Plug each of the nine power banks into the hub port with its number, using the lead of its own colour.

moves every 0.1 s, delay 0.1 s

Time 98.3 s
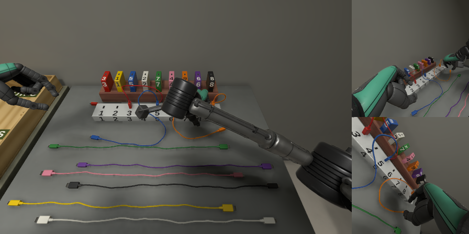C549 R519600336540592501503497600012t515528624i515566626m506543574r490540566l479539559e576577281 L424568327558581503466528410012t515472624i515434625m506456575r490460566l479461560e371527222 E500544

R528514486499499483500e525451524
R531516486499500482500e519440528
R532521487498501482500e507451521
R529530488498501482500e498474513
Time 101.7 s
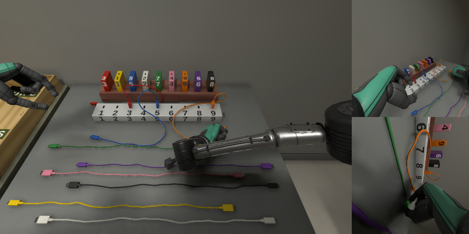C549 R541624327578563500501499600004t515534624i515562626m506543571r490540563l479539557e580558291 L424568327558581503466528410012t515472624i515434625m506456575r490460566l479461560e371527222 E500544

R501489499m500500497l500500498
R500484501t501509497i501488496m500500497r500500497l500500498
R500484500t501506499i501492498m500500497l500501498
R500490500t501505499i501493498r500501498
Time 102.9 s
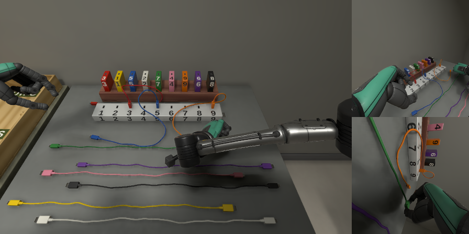C549 R542618325577564500501499600005t515533624i515561626m507544565r490542558l478541553e584555291 L424568327558581503466528410012t515472624i515434625m506456575r490460566l479461560e371527222 E500544

R502516497l500500499
R501514499
R500509500
hold
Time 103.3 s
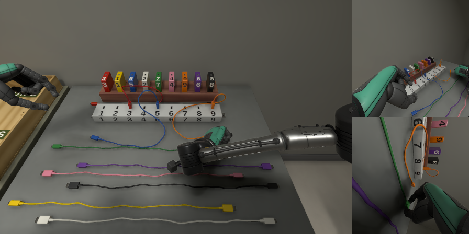C549 R544624323576565499502498600005t515533624i515561626m507545564r489543556l478542551e584557290 L424568327558581503466528410012t515472624i515434625m506456575r490460566l479461560e371527222 E500544

hold
hold
Rt501505499i501494499
Rt500499500i500499500
Ri500501500
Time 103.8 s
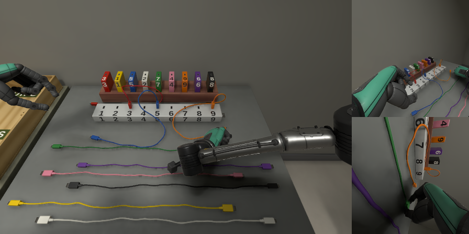C549 R543624323576565500502498600006t515533625i515561627m507545563r489543556l478541551e584558290 L424568327558581503466528410012t515472624i515434625m506456575r490460566l479461560e371527222 E500544

Rt500499500i500502500
Rt500499500i500503500
Rt500498500i499503500
Rt500492500i499509499m500498503r500498503l501498502
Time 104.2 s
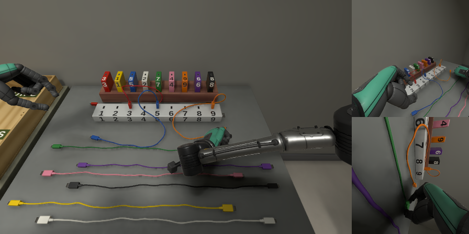C549 R543624323576565499502498600009t515531625i515563626m507545563r489543556l478541551e584558290 L424568327558581503466528410012t515472624i515434625m506456575r490460566l479461560e371527222 E500544

Rt501489500i500512499m500500504r501498504l501497503
Ri500508499m500499507r500498507l501499505
Rm500500506r500499505l500500503
Rt500497500m499500505r500500504l500500502
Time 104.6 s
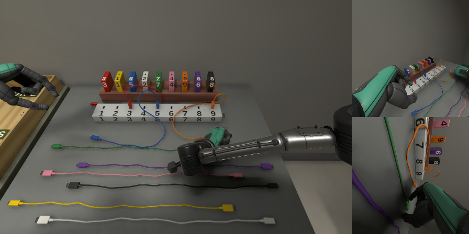C549 R543625323576565499502498600023t515521625i515574625m507544569r490540562l479539555e584558290 L424568327558581503466528410012t515472624i515434625m506456575r490460566l479461560e371527222 E500544

Ri500499500m499500504r500500502l500500502
Rt500498499m500500502r500500502
Rt501500500l501500502
Rt500501500m500500501r500500501
Rt500502500l500500502
Rl500500501
hold
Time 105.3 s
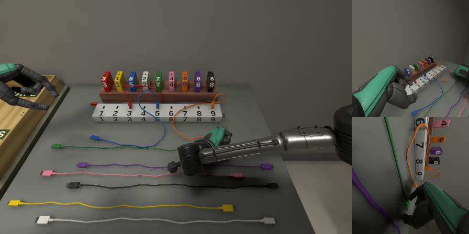C549 R543625323576565499502498600024t515520624i515573625m506544574r490540566l478539559e584558290 L424568327558581503466528410012t515472624i515434625m506456575r490460566l479461560e371527222 E500544

R500496500
R500490500
R500482500
R500476500e503483505
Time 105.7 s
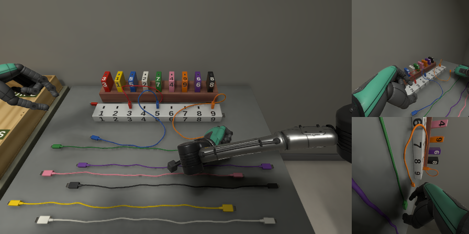C549 R544622323576565499502498600023t515520624i515574625m506544574r490540566l478539559e584557290 L424568327558581503466527410012t515472624i515434625m506456575r490460566l479461560e371527222 E500544

R500476500e500476509
R500479500e499475509
R500486500e499483506
hold
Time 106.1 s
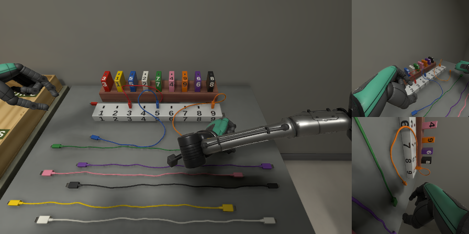C549 R544613323576565500502498600023t515520624i515574625m506544574r490540566l478539559e585549292 L424568327558581503466527410012t515472624i515434625m506456575r490460566l479461560e371527222 E500544

hold
hold
R496502500500500499500t500504500i500495500
R490505500e487502504
R483512500499499499500t500504500i500495500e479505506
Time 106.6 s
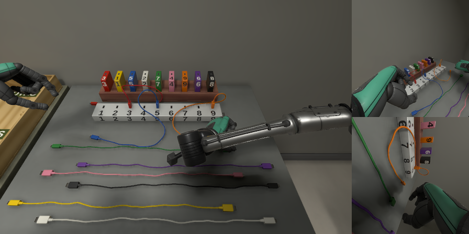C549 R543612323577564500502498600022t515521624i515573625m506544574r490540566l478539559e584547293 L424568327558581503466528410012t515472624i515434625m506456575r490460566l479461560e371527222 E500544

R480516500499499498500t500504500i500495500e475509506
R485516500t500504500
R492512500t500501500i500498500
R498507500t501507498i501492498m500500499r500500499l501500499
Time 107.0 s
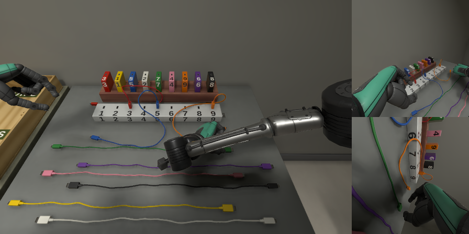C549 R536618323578562499501500600014t515526624i515566626m506544574r490540566l478539559e575551296 L424568327558581503466527410012t515472624i515434625m506456575r490460566l479461560e371527222 E500544

R500503500t500501500i500498500m500499500r500500501l501500500
Rt501507498i501492498m500500499r500500499l500500499
Rt501511497i502489496m500500497r500500497l500500497
Rt499498501i499504501m500500501r500500501l500500501
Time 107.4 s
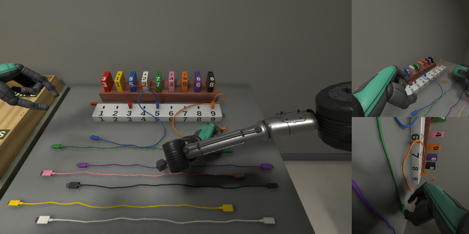C549 R536620324578563500501499600007t515530623i516562625m506543574r490540566l479539559e574552296 L424568327558581503466528410012t515472624i515434625m506456575r490460566l479461560e371527222 E500544

Rt499494502r500500501
R500501499m500500502r500500502l500500502
R500505499
R500509499i500501500
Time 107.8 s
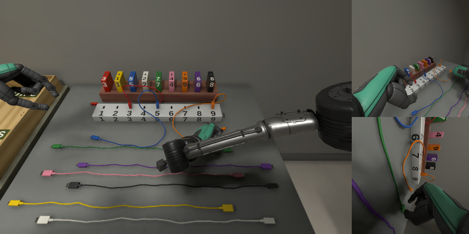C549 R536620323578563500501499600010t515529624i515565626m506543574r490540566l479539559e574552296 L424568327558581503466528410012t515472624i515434625m506456575r490460566l479461560e371527222 E500544

R501511500
R502511500
R506508500
R510503500
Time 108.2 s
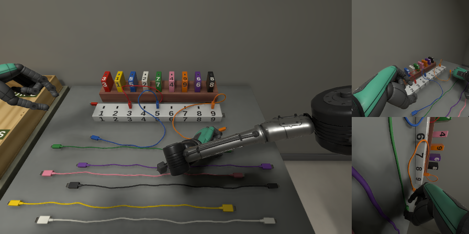C549 R536624323578563499501499600011t515528624i515565626m506543574r490540566l478539559e574554295 L424568327558581503466528410012t515472624i515434625m506456575r490460566l479461560e371527222 E500544

R513502500499500500500
R513502500
R509502499i500501500
Rt501500500
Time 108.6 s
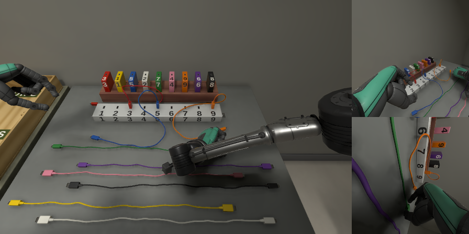C549 R540625324578563500501499600011t514528624i515565625m506543574r490540566l478539559e578553294 L424568327558581503466528410012t515472624i515434625m506456575r490460566l479461560e371527222 E500544

Ri500501500
Ri500501500
Rt501502500i500498500
Rt501504500i501496500
hold
Rt501505500i501495500
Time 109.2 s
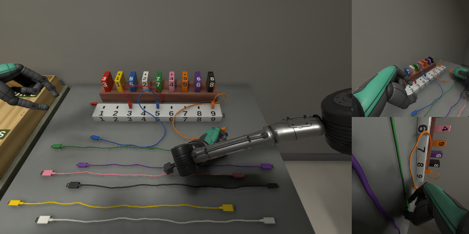C549 R541625323578562500501499600010t515529624i515565625m506543574r490540566l478539559e578553294 L424568327558581503466528410012t515472624i515434625m506456575r490460566l479461560e371527222 E500544

Ri501494500
Rt500504500i501494500
Rt501502500i501496499
Rt501506498i502492497m500500499r500500499l501500499
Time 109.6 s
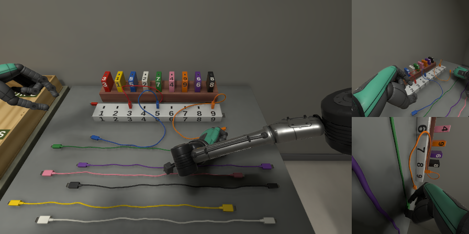C549 R541625324578562500501499600005t515533625i515563627m506543574r490540566l478539559e578553294 L424568327558581503466528410012t515472624i515434625m506456575r490460566l479461560e371527222 E500544

Rt501510497i502488496m500500497r500500497l501500497
Ri502487496
Rt501510497m500500497r500500497l501500497
Rm500500497r500500497l501500498
R501501499m500500497l500500498
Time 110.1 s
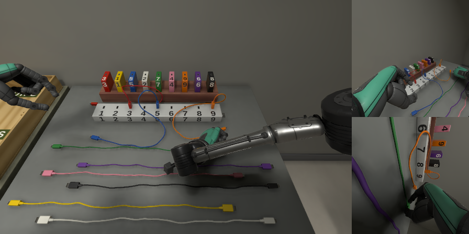C549 R541625324578562500501499600004t515534624i515563626m506544571r490540563l479539556e578553294 L424568327558581503466528410012t515472624i515434625m506456575r490460566l479461560e371527222 E500544

R501496499m500500497r500500497l500500498
R501489499e503492502
R501484500t501508498i502489497m500500497r500501497l500501498e504489502
R500484500t501505498i501493498m500500497e503490502
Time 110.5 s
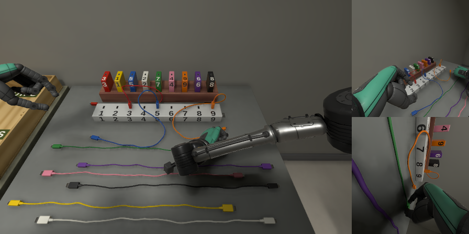C549 R541622323578563499501500600004t515534624i515562626m506544568r490540559l479539554e579551294 L424568327558581503466527410012t515472624i515434625m506456575r490460566l479461560e371527222 E500544

R500489500t501504499i501494499m500501498l500501499
Rr499501500l500501501
Rm500500501r499501501
hold
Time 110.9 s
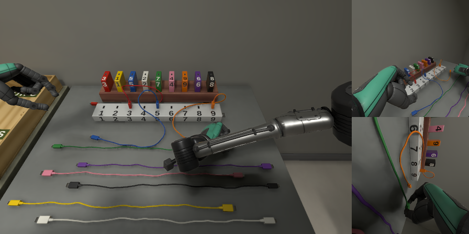C549 R541618323578563499501500600005t515532624i516562626m507545565r490541558l478541553e579549295 L424568327558581503466528410012t515472624i515434625m506456575r490460566l479461560e371527222 E500544

R500499500t501508498i501493498m500500502
R500492500t501510497i501491497m500500499r500501499l501500499
R498483502500500502500r500501498
R493475506500500508500t500511497i501490497m500500497l500501498
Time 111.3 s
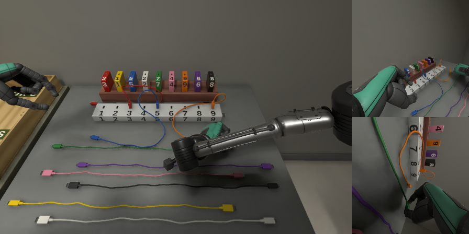C549 R541617323578563499501500600005t515533624i516561626m507544566r490542559l478541553e580549295 L424568327558581503466528410012t515472624i515434625m506456575r490460566l479461560e371527222 E500544

R488471509500501513500t501510497m500501498r500501498
R485475512500501517500m500501498
R483481513500500518500
R483485514500500519500e512491496
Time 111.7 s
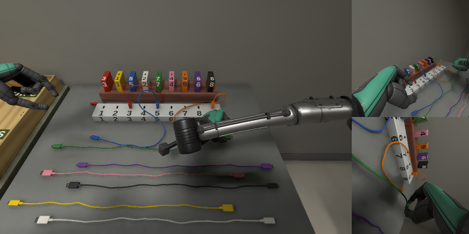C549 R535606327564577499502500600005t515533624i515561626m507545563r490543556l478542551e586543293 L424568327558581503466528410012t515472624i515434625m506456575r490460566l479461560e371527222 E500544

R483487514500500519500
R483487514500500520500
R483487513500500519500
R483488513500500519500
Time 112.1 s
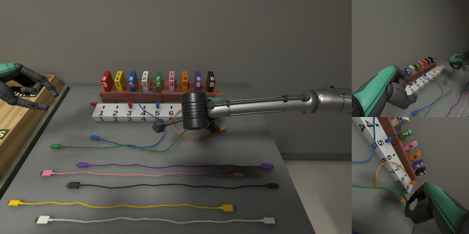C549 R527601333541591499501500600005t515533624i515561626m507545563r490543556l478542551e591542291 L424568327558581503466528410012t515472624i515434625m506456575r490460566l479461560e371527222 E500544

R483489514500500519500
R484490515500501520500t501511497i502489496
R484491516500501520500t501510498i502490497
R484495520500500519500t501511497i502489497
